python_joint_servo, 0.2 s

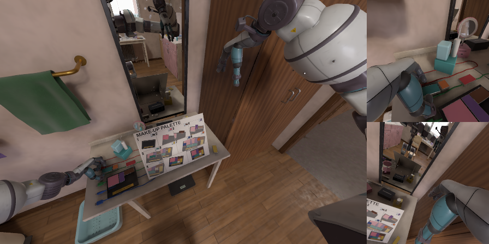R joints 81 64 -40 121 -112 96 -135, 614 -322 534, 0 0 -100, 100 0 0, 119, tips 21 -14 152, 30 130 154, 6 130 155. L joints 85 72 -120 100 -23 -6 145, 581 382 13, 4 -50 -87, -100 -9 1, 25, tips 24 -26 133, 25 -89 135, 8 -54 92. Torso joints 538. Base. Camera 148 -18 758, 70 -16 -70, -22 -97 0
right.servo_j([1.422, 1.120, -0.693, 2.116, -1.954, 1.678, -2.355])
right.gripper.move(0.119)
right.move_thumb(0.021, -0.014, 0.152)
right.move_index(0.030, 0.130, 0.154)
right.move_middle(0.006, 0.130, 0.155)
left.servo_j([1.491, 1.255, -2.097, 1.742, -0.408, -0.106, 2.533])
left.gripper.move(0.025)
left.move_thumb(0.024, -0.026, 0.133)
left.move_index(0.025, -0.089, 0.135)
left.move_middle(0.008, -0.054, 0.092)
torso.move(0.538)
base.move(0.000, 0.000, 0.000)

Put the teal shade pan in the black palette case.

left.servo_j([1.434, 1.240, -2.048, 1.731, -0.425, -0.127, 2.541])
left.move_thumb(0.024, -0.027, 0.134)
left.move_middle(0.008, -0.054, 0.093)
